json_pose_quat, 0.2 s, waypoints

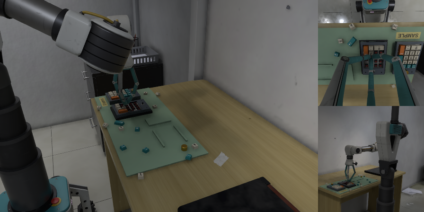R 436 -45 59, 0 0 -100, 51 86 0, 2, tips 0 -8 199, 8 4 199, -4 3 199. Base. Camera 222 -960 528, 32 82 -47, 93 -37 -2
{"arm": {"position": [0.436, -0.045, 0.059], "rotation": [0.002, -0.266, -0.964, 0.002], "gripper": 0.002, "thumb": [0.000, -0.008, 0.199], "index": [0.008, 0.004, 0.199], "middle": [-0.004, 0.003, 0.199]}, "base": [0.000, 0.000, 0.000]}

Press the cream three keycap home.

{"arm": {"gripper": 0.000, "thumb": [0.000, -0.003, 0.199], "index": [0.004, 0.002, 0.199], "middle": [-0.002, 0.001, 0.199]}}
